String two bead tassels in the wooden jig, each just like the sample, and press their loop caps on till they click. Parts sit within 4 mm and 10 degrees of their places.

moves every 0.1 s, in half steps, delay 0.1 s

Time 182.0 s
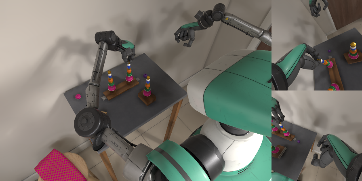C554 R554657439473590466441513580018t517524606i517569608m507544574r490540566l479539560e655635399 L488664416500600500437500422004t516462625i524444625m506441625r490460560l478460555e464639320

Lt500507500i500491501l501501502
Li500492501r500500502l501501503
Lt500501500i500494501r500500502
L500502500r500500502l500500502
L500506500i500502500m500501500r500500502
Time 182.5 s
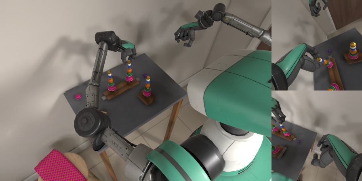C554 R554657439473590466441513580018t517524606i517569608m507544574r490540566l479539560e655635399 L489665416500600500437500422020t515469625i524434626m506435625r490460563l479461558e464639320

L500508500t500494500i500505500m500504501r500499502l500500502
Li500506500
Li500506500m500505500
Lt499495500i500506500m500506500
Lt499495500i500506500m500506500
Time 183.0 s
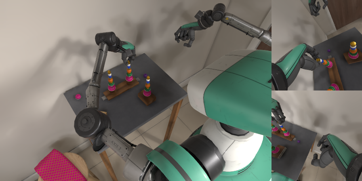C554 R554657439473590466441513580018t517524606i517569608m507544574r490540566l479539560e655635399 L488666416500600500437500422009t516464625i524440626m506440626r490460566l479461560e464640320

Lt500500499m500501499
Lt501494498i499503499m500503498l500500499
Lt501489496i499503498m500504497r500500497l501500497
Lt501488496
L501496498i499504498m500505498r500500497l501499497
